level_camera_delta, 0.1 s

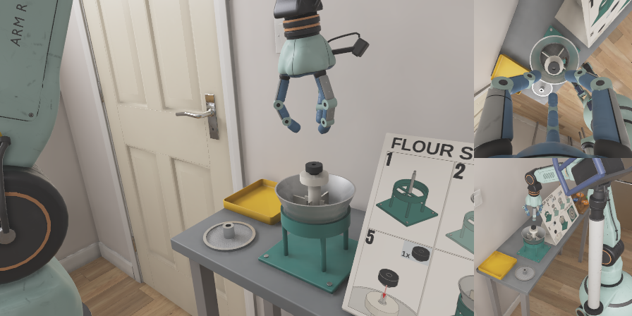R 121 175 638, 9 100 2, -60 8 -80, 44, tips 0 -30 147, 26 15 147, -26 15 147. Base. Camera 457, -3 34 94, 100 9 0

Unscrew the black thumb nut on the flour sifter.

R501518501499508509501i500500500m500501500 B500500500
